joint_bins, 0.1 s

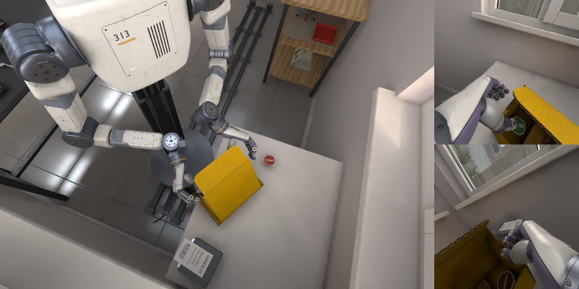R joints -7 16 -51 102 -73 -66 158, 451 -75 123, 84 35 -41, 44 -88 15, 0, tips 17 41 124, 20 56 125, 4 52 125, -13 48 122, -28 50 109. L joints -12 18 -41 118 -50 -77 134, 425 137 132, 70 -26 -67, -35 -94 -1, 59, tips 15 -9 124, 21 -85 126, 4 -82 126, -12 -82 122, -29 -88 110. Torso joints 874. Base. Camera 609 -113 923, -33 23 -91, 57 82 0

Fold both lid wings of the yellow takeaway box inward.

128 128 128 128 128 128 128 0 127 128 128 128 127 128 128 128 128 128 128 128 128 128 128 129 138 130 133 141 135 120 174 128 128 128 128 128 128 128 128 128 128 128 128 128 128 128 128 128 128 128
